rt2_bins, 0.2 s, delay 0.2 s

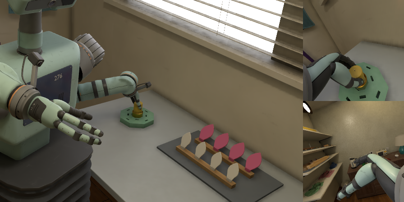R 441 -254 534, 67 64 -38, 73 -66 17, 81, tips 13 -10 103, 18 89 104, 3 90 105. L 14 622 75, 29 32 -90, 76 -65 1, 33, tips 13 -16 105, 18 -61 106, 3 -62 106. Base. Camera 852 -786 937, -43 78 -46, 85 52 9

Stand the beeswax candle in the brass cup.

0 128 128 128 128 128 128 0 128 128 128 128 128 128 128 128 128 128 128 123 128 128 128 201 128 128 128 128 128 128 128 128 128 128 128 128
